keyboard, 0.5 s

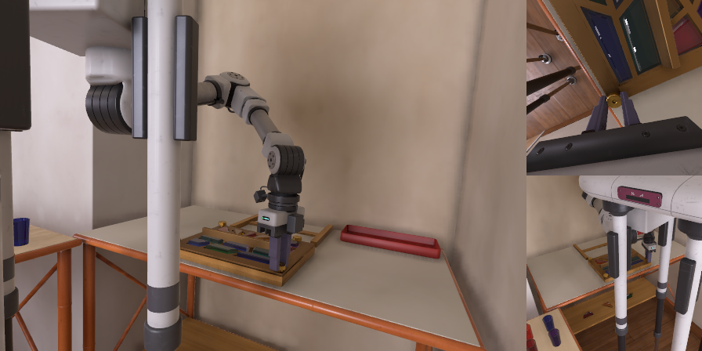R 50 249 622, 0 100 0, 64 0 77, 23. Base. Camera 297, 1 10 100, 100 -6 0

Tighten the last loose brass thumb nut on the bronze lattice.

> z11
